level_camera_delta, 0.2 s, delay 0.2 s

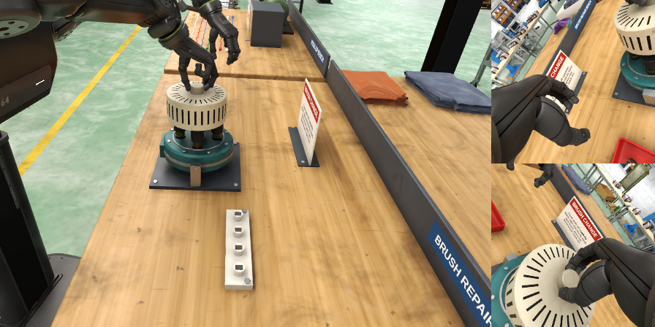R -89 325 784, -1 100 -1, 91 1 41, 24, tips 12 20 104, 20 56 105, 5 58 105, -8 36 47, -19 35 43. L -43 332 1013, 0 100 0, -84 0 54, 40, tips 13 -13 104, 20 -66 105, 5 -66 105, -9 -34 55, -18 -33 49. Base. Camera 1435, 4 56 83, 100 -7 0

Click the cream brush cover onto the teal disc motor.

R502501515501500499485t503525491i498487496m499489496r500500500l500500500 L500500499500500500499t500500500i499499500m500500500r500500500l500500500 B500500500
